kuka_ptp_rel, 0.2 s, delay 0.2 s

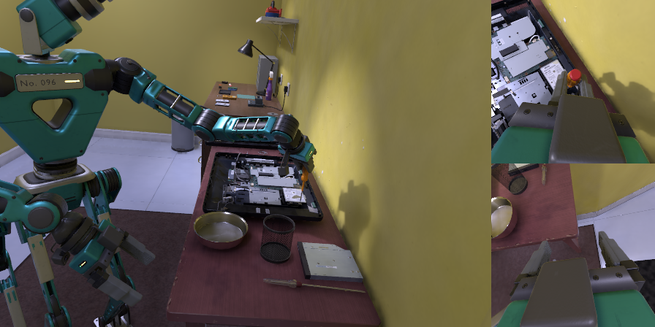R joints 83 30 -110 86 -111 20 -154, 582 -27 85, 48 57 -67, 72 -69 -6, 94. L joints 56 34 -24 57 -6 -102 81, 549 558 167, -5 71 -70, 100 7 0, 24. Torso joints 132. Camera 1057 -265 549, -63 68 -38, 71 70 8

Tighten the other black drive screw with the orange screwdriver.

L: PTP_REL {A1 -0.34, A2 0.02, A3 0.10, A4 -0.08, A5 0.01, A6 0.33, A7 0.18}
L: GRIP(0.0)
